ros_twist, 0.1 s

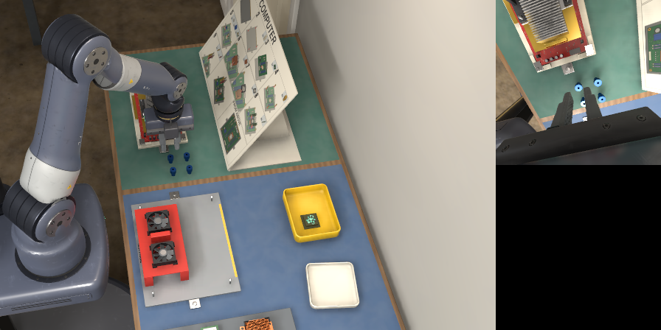R 355 235 888, 0 0 -100, 100 0 0, 22. Base. Camera 236 -845 2269, 17 57 -80, 98 -21 6

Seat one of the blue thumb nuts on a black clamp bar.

twist: {linear: {x: -0.002, y: -0.012, z: -0.043}, angular: {x: 0.00, y: 0.00, z: 0.00}}
gripper: {position: 0.022}
cmd_vel: {linear: {x: 0.000, y: 0.000}, angular: {z: 0.00}}
